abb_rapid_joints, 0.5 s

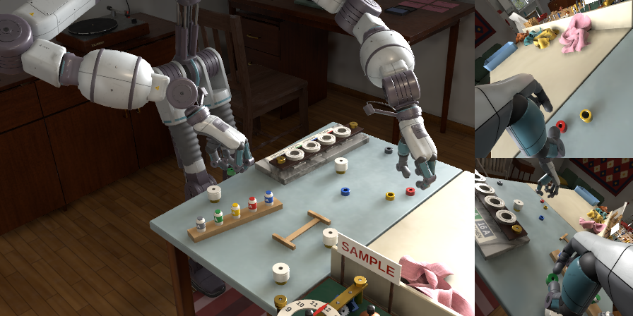R joints 30 75 -52 124 34 -42 42, 496 -319 857, 0 0 -100, 94 34 0, 7, tips 24 38 133, 27 74 136, 9 55 81. L joints 67 20 -70 66 41 -49 29, 853 8 818, 0 -1 -100, -94 35 0, 19, tips 24 -30 133, 25 -86 135, 9 -54 93. Torso joints 550. Base. Camera 1503 -1176 1673, -65 57 -51, 68 73 -6
T_ROB_R: MoveAbsJ [30.3,75.0,-52.1,123.9,33.7,-41.9,42.1], vmax, fine, tool0;
T_ROB_R: g_MoveTo 6.7;
T_ROB_R: Set_thumb [24.1,37.5,133.4];
T_ROB_R: Set_index [26.6,74.2,135.8];
T_ROB_R: Set_middle [9.2,54.9,81.3];
T_ROB_L: MoveAbsJ [66.8,19.6,-69.7,65.7,40.8,-49.3,29.3], vmax, fine, tool0;
T_ROB_L: g_MoveTo 19.1;
T_ROB_L: Set_thumb [24.0,-30.5,133.0];
T_ROB_L: Set_index [25.4,-85.7,134.8];
T_ROB_L: Set_middle [8.8,-54.3,93.3];
Set_torso [549.6];
Set_base [0.0,0.0,0.0];

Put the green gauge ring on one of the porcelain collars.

T_ROB_R: MoveAbsJ [35.3,60.1,-53.9,125.7,27.4,-58.0,44.6], vmax, fine, tool0;
T_ROB_R: g_MoveTo 0.0;
T_ROB_R: Set_thumb [24.9,41.8,131.5];
T_ROB_R: Set_index [27.9,70.1,133.4];
T_ROB_R: Set_middle [9.2,55.0,81.2];
T_ROB_L: MoveAbsJ [66.8,19.6,-69.7,65.6,40.9,-49.3,29.3], vmax, fine, tool0;
T_ROB_L: g_MoveTo 19.8;
T_ROB_L: Set_thumb [23.9,-30.4,132.9];
T_ROB_L: Set_index [25.4,-85.8,134.8];
T_ROB_L: Set_middle [8.8,-54.3,93.5];
Set_base [0.0,0.1,0.0];
